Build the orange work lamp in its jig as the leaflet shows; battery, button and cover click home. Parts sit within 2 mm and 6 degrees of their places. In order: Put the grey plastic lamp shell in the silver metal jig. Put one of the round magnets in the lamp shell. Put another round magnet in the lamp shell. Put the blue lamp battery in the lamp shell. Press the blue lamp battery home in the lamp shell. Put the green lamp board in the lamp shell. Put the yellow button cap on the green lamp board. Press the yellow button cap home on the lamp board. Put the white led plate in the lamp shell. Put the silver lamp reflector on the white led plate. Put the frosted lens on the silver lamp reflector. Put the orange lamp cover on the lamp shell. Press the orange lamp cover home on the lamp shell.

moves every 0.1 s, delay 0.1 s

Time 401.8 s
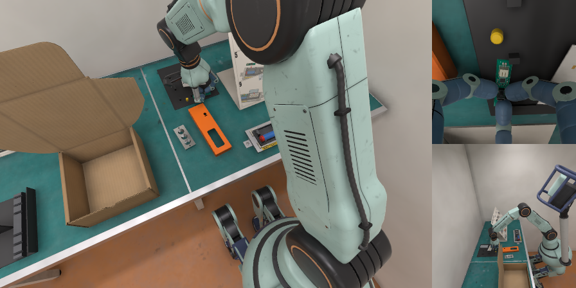C563 R487633372519598507514490598010t500484634i508505635m488506633e516525308 E475563

Rt500504498
hold
hold
R500497500
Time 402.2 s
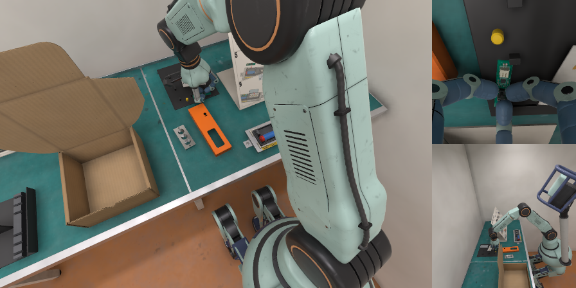C563 R487634372519598507514490598010t500485633i509506634m489506632e516525308 E475563

R500494500
R500490500
R500487500
R500486500
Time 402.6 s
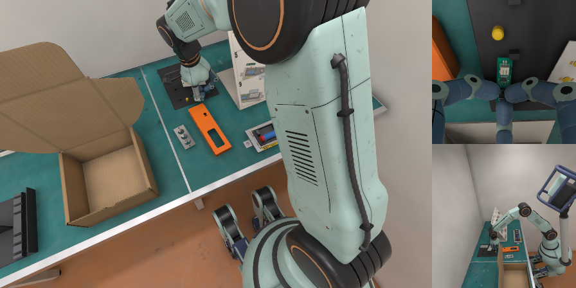C563 R487630372519598507514490598007t500486633i507505633m490506632e517523306 E475563

R500488500
R500493500
hold
hold
